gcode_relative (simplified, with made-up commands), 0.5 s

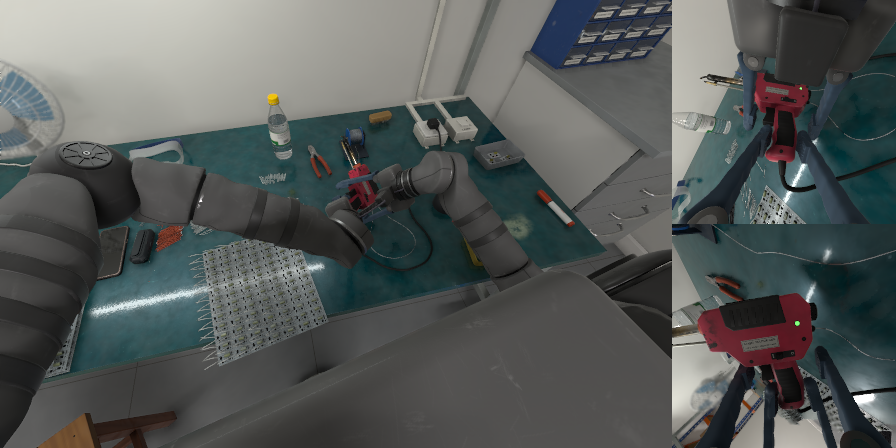R 504 -243 95, 48 55 -68, -73 -18 -66, 94. L 478 -220 110, 68 -35 -65, -73 -18 -66, 37. Camera 87 -27 666, 53 -22 -82, -38 -93 0

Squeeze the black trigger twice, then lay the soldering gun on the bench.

T1 G91 G1 X0.3 Y-0.1 Z0.1 A0.0 B0.0 C0.0 S18.0
T2 G91 G1 X0.0 Y0.0 Z0.0 A0.0 B0.0 C0.0 S27.4
